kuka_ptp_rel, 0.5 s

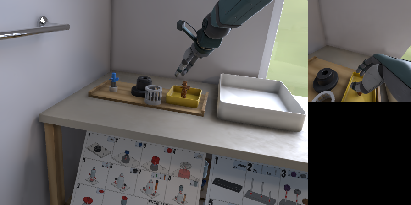R joints 38 31 89 15 44, 627 -396 112, 47 16 -87, 32 -95 -1, 31, tips 15 24 124, 21 70 126, 4 70 125. Torso joints 470. Base. Camera 137 364 334, 57 -74 -36, -77 -64 8

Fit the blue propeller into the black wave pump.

PTP_REL {A1 -7.80, A2 9.41, A3 -16.68, A4 6.46, A5 1.18}
